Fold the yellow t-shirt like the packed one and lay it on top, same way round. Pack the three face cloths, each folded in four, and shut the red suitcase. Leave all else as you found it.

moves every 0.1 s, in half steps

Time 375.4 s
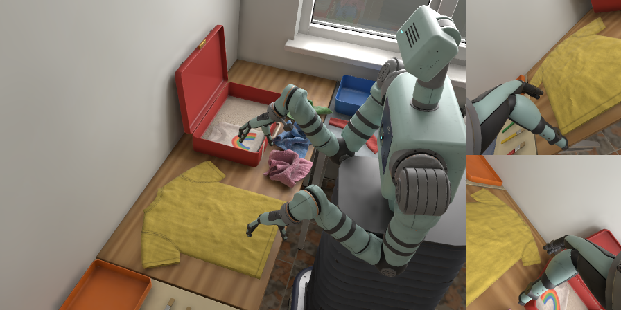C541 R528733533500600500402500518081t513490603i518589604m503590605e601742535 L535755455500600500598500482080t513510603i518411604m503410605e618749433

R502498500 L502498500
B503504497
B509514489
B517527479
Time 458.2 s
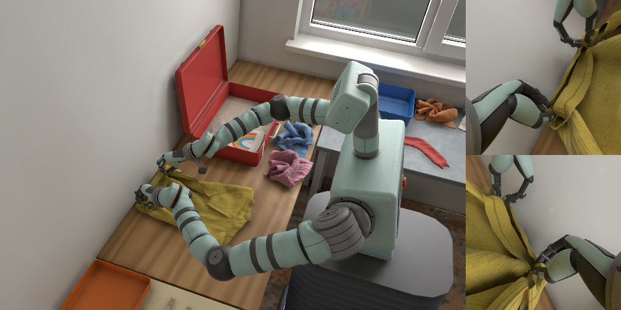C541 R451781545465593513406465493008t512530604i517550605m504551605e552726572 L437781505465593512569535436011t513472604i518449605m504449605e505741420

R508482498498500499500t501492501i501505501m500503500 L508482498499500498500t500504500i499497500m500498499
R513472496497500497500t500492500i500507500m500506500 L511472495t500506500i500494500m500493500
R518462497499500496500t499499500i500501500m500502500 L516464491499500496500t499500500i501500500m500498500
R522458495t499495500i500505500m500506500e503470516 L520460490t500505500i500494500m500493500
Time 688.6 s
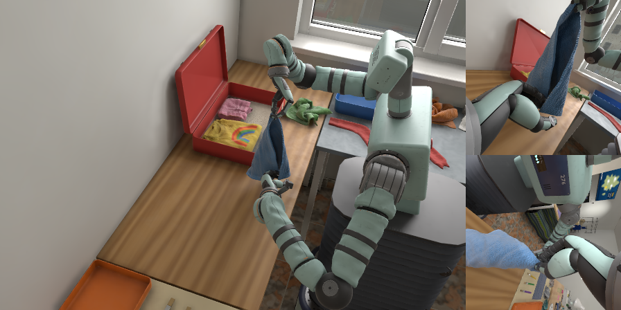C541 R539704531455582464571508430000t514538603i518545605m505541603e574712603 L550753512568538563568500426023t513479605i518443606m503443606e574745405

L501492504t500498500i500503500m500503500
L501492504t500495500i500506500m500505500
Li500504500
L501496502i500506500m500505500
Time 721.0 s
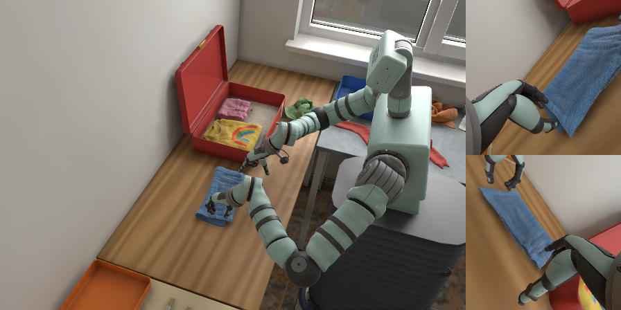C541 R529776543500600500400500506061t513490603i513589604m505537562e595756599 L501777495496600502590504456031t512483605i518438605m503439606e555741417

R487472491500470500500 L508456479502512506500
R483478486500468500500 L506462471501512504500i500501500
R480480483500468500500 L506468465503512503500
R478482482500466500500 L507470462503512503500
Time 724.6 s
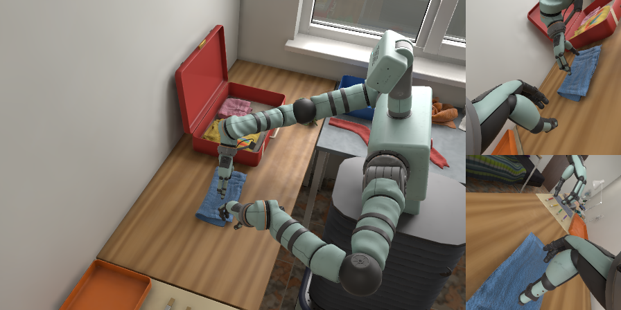C541 R505773520500600500474500404077t513489603i517587605m504572605e573731576 L509757468485598515570521432030t512482604i518440605m503440606e578704390

Rm500523503
Rm500511500
hold
hold
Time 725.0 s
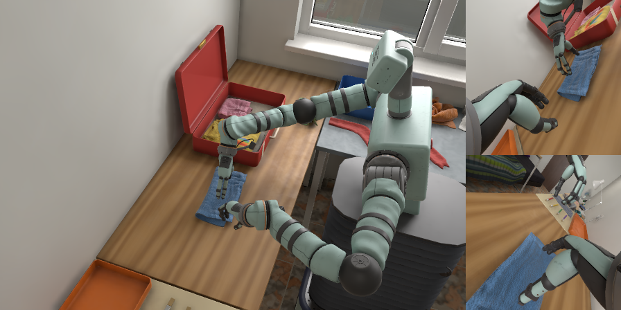C541 R505773520500600500474500404081t513489603i518586605m504590606e573731576 L509757468485598515570521432030t512482604i518440605m503440606e578704390

Rt500501500i500502499m500500499
hold
R502498501t500503501i500501500m500497500
R502502501m500497500
R504504501t500505501i500500499m500496500
R504508501t500507501i499500500m500499500
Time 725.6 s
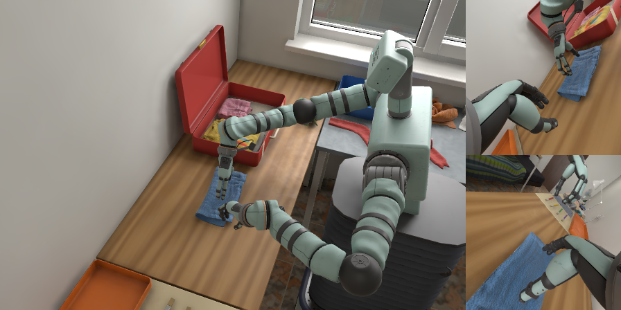C541 R505774519500600500474500404080t513493604i518585606m504586605e573732576 L509757468485598515570521432030t512482604i518440605m503440606e578704390

R502512501t500514502i500494501m500497500
R502514501t500503500i500496500m500495500
R504516501t500504501i500496501m500497501
R504518501t500513501i500491501m500494501
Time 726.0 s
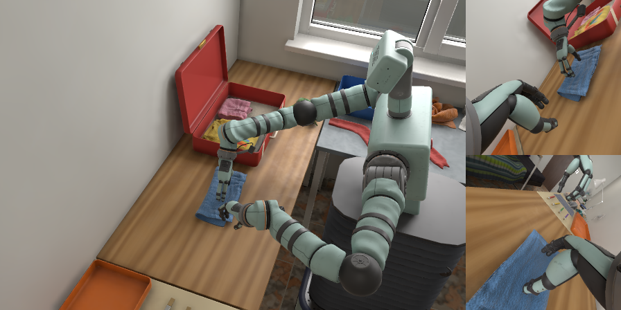C541 R505778519500600500474500404068t513501605i518580606m504582605e574733574 L509757468485598515570521432030t512482604i518440605m503440606e578704390

R502518501t500501499i500498499m500495500
R502520501t500498499i500500499
R503522503t500494498i500503498m500496499
R505520503t500499499i500498499m500497500
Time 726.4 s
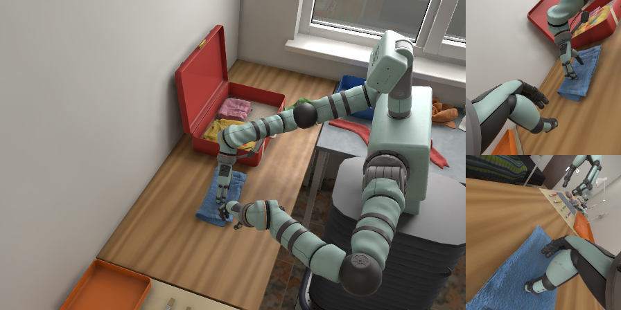C541 R504784520500600500474500404062t513503605i518578606m504577605e574734572 L509757468485598515570521432030t512482604i518440605m503440606e578704390

R504514501t500507500i500495500
R504506501t500501500i500498500
Rt500506500i500495500m500498500
Rt500510500i500492500m500496500
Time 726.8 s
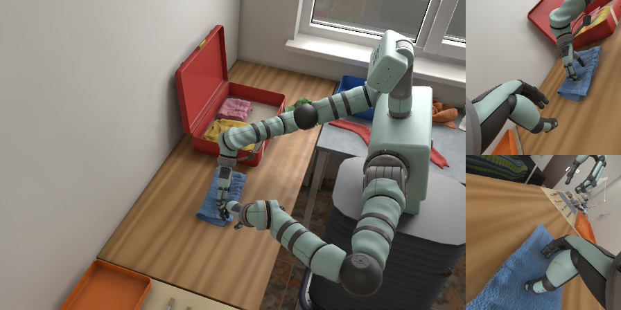C541 R505786519500600500474500404057t513505605i517575605m504575605e574735572 L509757468485598515570521432030t512482604i518440605m503440606e578704390

hold
Rt500506500i500495500m500496500
Ri500497500m500496500
hold
Rt500501500m500497500
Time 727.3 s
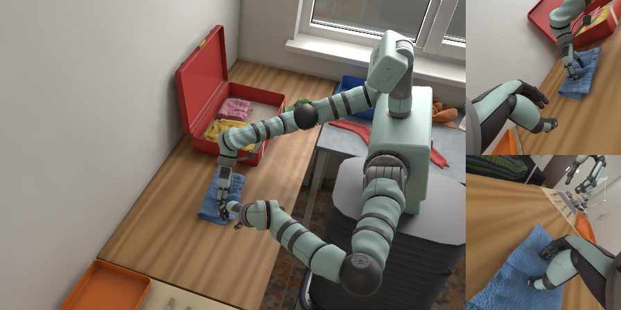C541 R504786519500600500474500404045t513512605i517569605m504570605e574735572 L509757468485598515570521432030t512482604i518440605m503440606e578704390

hold
Rt500500499
Rt500498500i501500500m500500501
Rt500497500i500502500m500501500
Rt500496500m500502500
Ri500502500
Rt500496500i500502500
Rt500503500i500498500m500499500
Rt501508500i500495500m500498500
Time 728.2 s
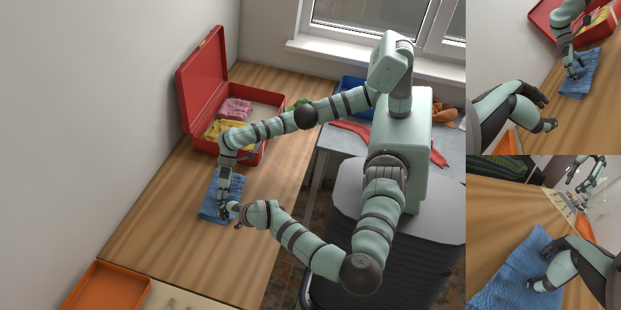C541 R505786520500600500474500404049t512509604i518570605m504570605e575735572 L509757468485598515570521432030t512482604i518440605m503440606e578704390

Rt501514499i500492500m500496500
Rt501515498i500491499m500495500
Rt501520496i500486498m500492499
Rt501514497m500493499
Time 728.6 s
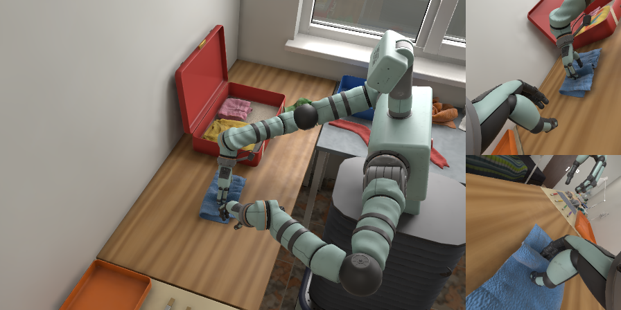C541 R504786519500600500474500404027t513524603i518561604m504565604e574735572 L509757468485598515570521432030t512482604i518440605m503440606e578704390

Rt501510498i500491499m500493500
Rt500502500i500496500
Rm500496500
Rt500500501i500498500m500497500
Rt500505499i500495499m500496499
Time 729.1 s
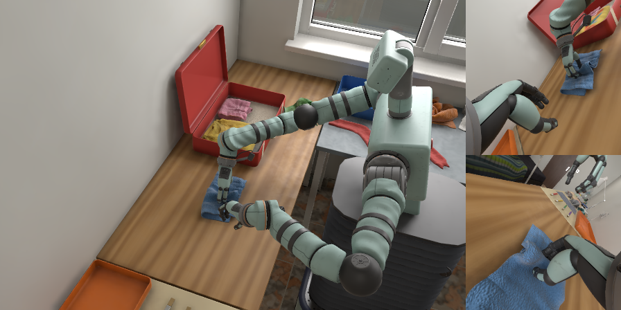C541 R504786519500600500474500404015t514529603i518555604m504558604e575735572 L509757468485598515570521432030t512482604i518440605m503440606e578704390

Rt500506499i500494499m500496500
Rt501514495i500489497m500493499
Rt502518493i499487496m500492498
Rt502522490i499484494m500491497
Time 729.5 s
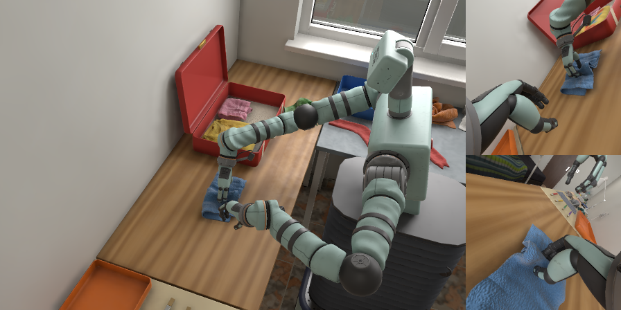C541 R504786519500600500474500404008t513532602i517552604m504553604e575735572 L509757468485598515570521432030t512482604i518440605m503440606e578704390

Rt503523489i499483493m500491497
Ri500483493
Rt503523488i500482493m500491497
Rt503524488
hold
Ri497482493m501491497
Rt502525487i497482492
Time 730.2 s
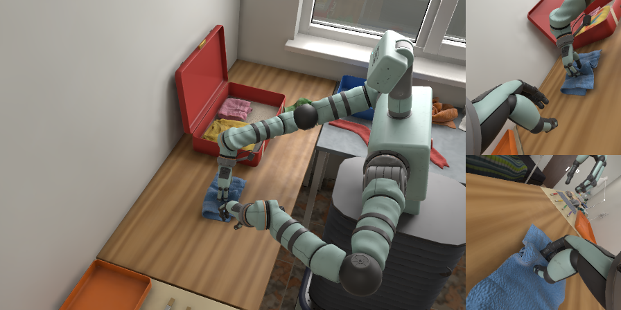C541 R504786519500600500474500404006t514532603i520551605m503552604e574735572 L509757468485598515570521432030t512482604i518440605m503440606e578704390

Ri497481492m501490497
Rt502526487m500490496
hold
Rt502528486
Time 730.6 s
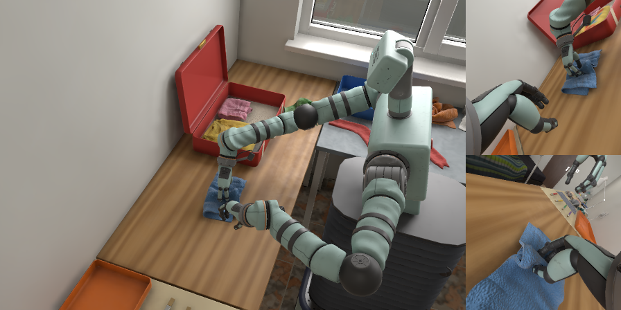C541 R504786519500600500474500404005t515532603i524548604m504551604e575735572 L509757468485598515570521432030t512482604i518440605m503440606e578704390

Rt502528486m500490496
R503498503
R503492503
R504484501
R504474501m500489495
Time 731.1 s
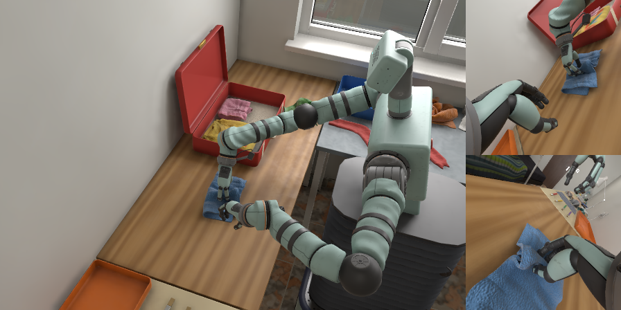C541 R504785519500600500474500404005t515532603i524548604m504551605e574735572 L509757468485598515570521432030t512482604i518440605m503440606e578704390

R505470503
R505468503
R504468501t502528485
R502470501
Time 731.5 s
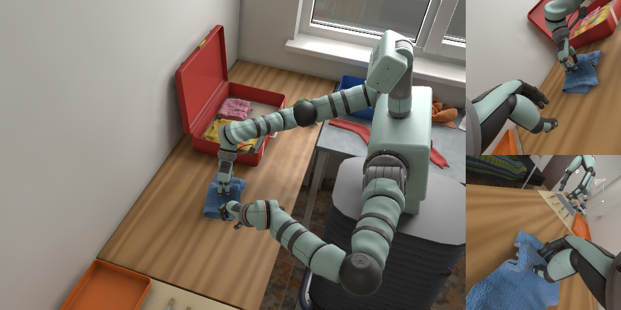C541 R505778520500600500473500404005t515532603i524547604m503550605e574733574 L509757468485598515570521432030t512482604i518440605m503440606e578704390

R502474501
R504478501
R504484501
hold
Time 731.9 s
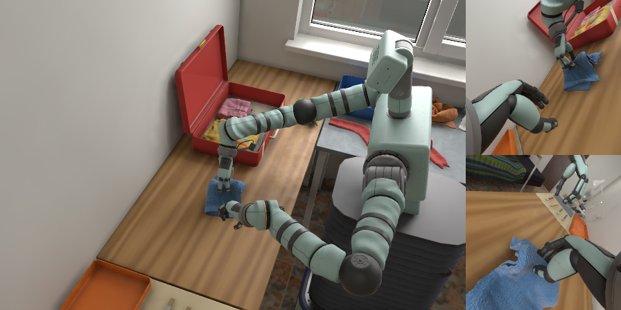C541 R505774520500600500474500404004t514532603i524547604m503550605e573732575 L509757468485598515570521432030t512482604i518440605m503440606e578704390

hold
hold
hold
R502478501
R502458501
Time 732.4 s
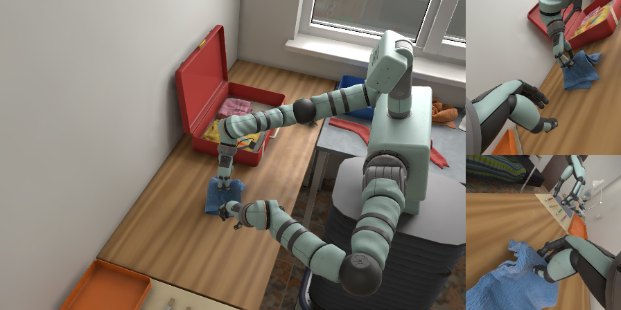C541 R504771520500600500473500404004t514532603i524547604m503550605e573731576 L509757468485598515570521432030t512482604i518440605m503440606e578704390

R505442503500502500500
R506428507
R507426510
R508430514500502500500
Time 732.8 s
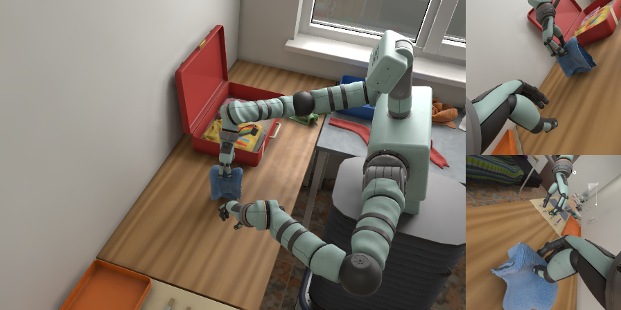C541 R505757521500600501472501404004t514532603i524547604m503550605e571726579 L509757468485598515570521432030t512482604i518440605m503440606e578704390

R512432526
R516434539
R520440552498502501500e503478551
R522448558e507482556
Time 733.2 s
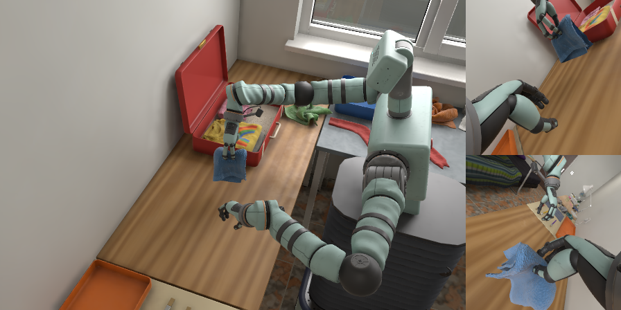C541 R508744530499600500470500404004t514532603i524547604m503550605e571722589 L509757468485598515570521432030t512482604i518440605m503440606e578704390

R522460560e509490550
R522472560501502498500
R523476564
R522480566
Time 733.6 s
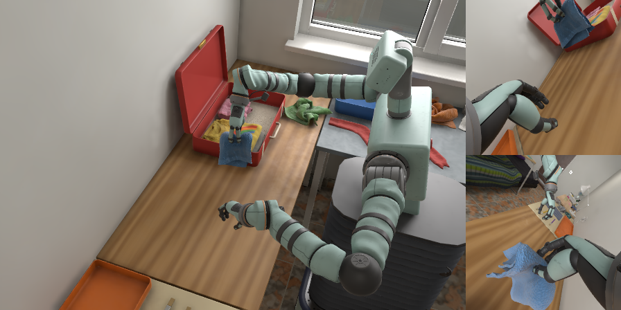C541 R513738544500600501469500405004t514532603i524547604m503550605e575720601 L509757468485598515570521432030t512482604i518440605m503440606e578704390

R523482570500502500500
R526484572
R526486574
R524488574499502498500
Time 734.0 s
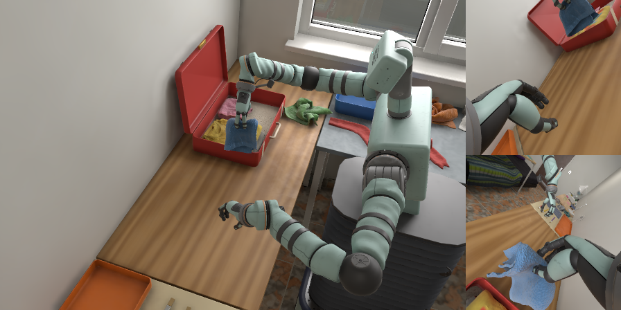C541 R518735560499600500468500405004t514532603i524547604m503550605e581720613 L509757468485598515570521432030t512482604i518440605m503440606e578704390

R524490572
R526492572
R526494574498500501500
R526498574
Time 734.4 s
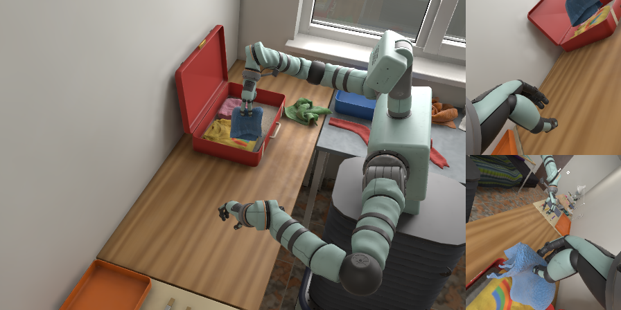C541 R523734576499600499467499406004t514532603i524547604m503550605e589720623 L509757468485598515570521432030t512482604i518440605m503440606e578704390

R526500574496500501500e536510531
R525500576494500502500e538512528
R527502575494500502500e538508528
R527504575494500502500e536506529
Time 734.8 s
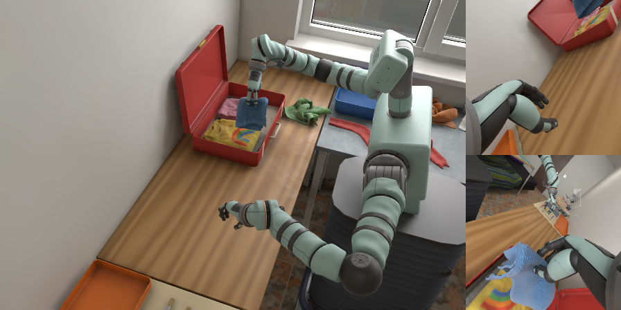C541 R528735593498600495467494406004t514532603i524547604m503551605e598722631 L509757468485598515570521432030t512482604i518440605m503440606e578704390

R526506574496500501500e535506525
R525508570496500499500
R523508564494500502500
R522512558492500502500
